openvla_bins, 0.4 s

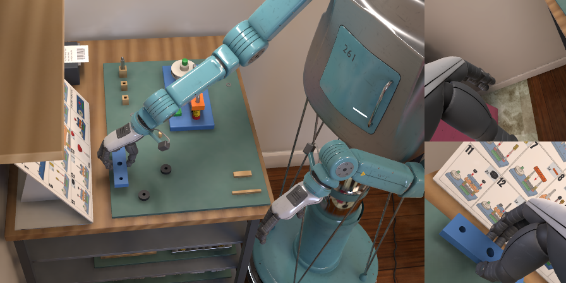R -248 58 1604, -11 65 75, -98 5 -19, 30, tips 15 22 124, 24 67 125, 6 67 125. L 160 195 1413, -8 65 76, 83 -37 41, 96, tips 15 12 123, 21 -106 124, 4 -106 125. Base. Camera 2105, 8 -65 -76

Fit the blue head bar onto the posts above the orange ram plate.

161 73 122 128 129 130 42 128 128 128 128 128 128 128 128 128 128 128 128 128 128 128 255 128 128 128 128 128 128 128 128 128 128 128 128
